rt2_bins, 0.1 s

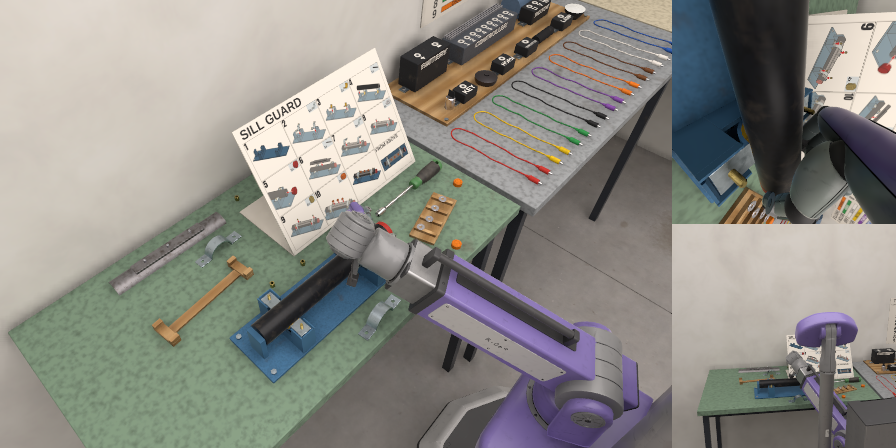R 524 32 60, -27 -76 -60, 94 -6 -34, 23, tips 11 15 122, 15 73 123, 7 33 70, -8 29 64, -17 31 56. Base. Camera 97 629 929, 45 -48 -75, -75 -66 -2

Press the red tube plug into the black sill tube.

0 128 127 128 128 128 128 193 128 128 128 128 128 128 128 128 128 128 128 128 128 128 128 128 128 128
